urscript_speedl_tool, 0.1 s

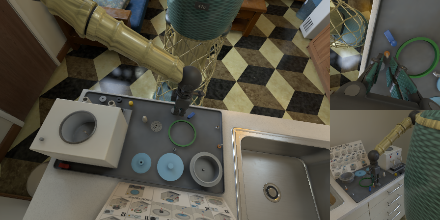R 107 651 344, 0 100 0, -14 0 -99, 20. Base. Camera 708, 5 88 46, 100 -6 0

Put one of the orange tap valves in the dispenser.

speedl(in_tool([0.009, -0.001, 0.011, 0.00, 0.00, 0.00]), a=5)
rq_move(209)
set_base([0.000, 0.000, 0.00])
